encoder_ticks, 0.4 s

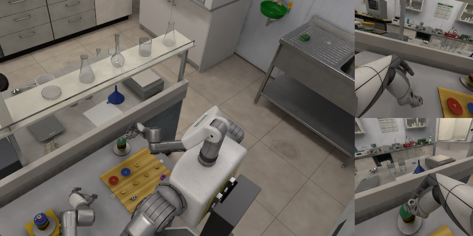R joints 15 30 -46 109 -15 -69 121, 619 -154 137, 47 45 -76, 70 -72 0, 9, tips 15 32 134, 17 66 135, 7 48 72, -11 45 64. L joints 5 58 -33 108 -148 24 -98, 520 232 99, 22 -68 -70, -95 -31 0, 45, tips 12 -9 134, 16 -93 136, 7 -47 81, -11 -43 72. Torso joints 895. Camera -155 612 1523, 35 -58 -74, -77 -63 13
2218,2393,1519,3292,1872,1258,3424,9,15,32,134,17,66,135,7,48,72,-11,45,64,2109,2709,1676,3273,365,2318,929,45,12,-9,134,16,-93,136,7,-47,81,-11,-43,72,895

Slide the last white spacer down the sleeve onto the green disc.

2241,2370,1523,3260,1895,1262,3421,0,16,37,133,17,62,134,7,48,71,-11,44,65,2110,2709,1675,3272,365,2318,929,44,12,-9,134,16,-93,136,7,-47,81,-11,-43,72,895
